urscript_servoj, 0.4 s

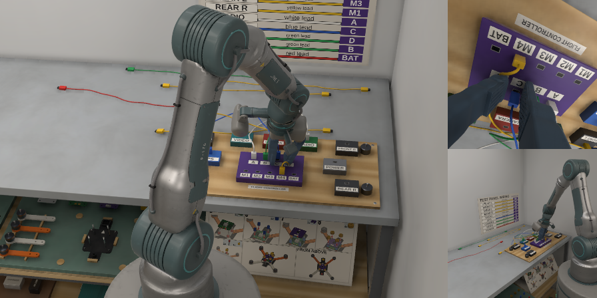R joints 50 16 126 21 33 -52, 351 -314 822, 23 2 -97, 25 96 8, 21. Torso joints 26. Base. Camera -881 94 1964, 74 -17 -65, -24 -97 -3
servoj([0.8797, 0.2729, 2.1951, 0.3636, 0.5690, -0.9143])
rq_move(194)
set_torso([0.026])
set_base([0.000, 0.000, 0.0000])

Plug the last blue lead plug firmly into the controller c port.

servoj([0.8023, 0.3379, 2.0569, 0.0941, 0.7743, -0.5578])
set_base([0.000, 0.000, 0.0001])
